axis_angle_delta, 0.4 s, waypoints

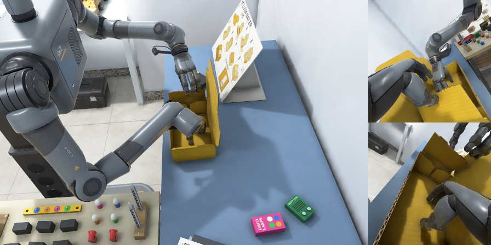R 464 -3 19, 1 1 -100, 27 96 1, 50, tips 17 14 123, 26 79 125, 6 80 124, -16 80 121. L 455 115 160, 11 -40 -91, -25 88 -41, 48, tips 17 -16 123, 27 -80 125, 6 -81 124, -16 -80 121. Base. Camera 458 -790 932, -2 69 -72, 100 -5 -8

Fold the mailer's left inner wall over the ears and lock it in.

right position: 0.0 0.0 -0.5; gripper: 4.6; thumb: 0.0 0.4 0.1; index: 0.0 0.2 0.0; middle: 0.0 0.0 0.0; ring: 0.0 0.0 0.0
left position: 0.1 8.7 0.9; rotation: 0.74 -0.14 -0.66 3.2; gripper: 5.0; thumb: -0.1 0.3 0.0; index: 0.0 0.0 0.0; middle: 0.0 0.1 0.1; ring: 0.0 0.1 0.0
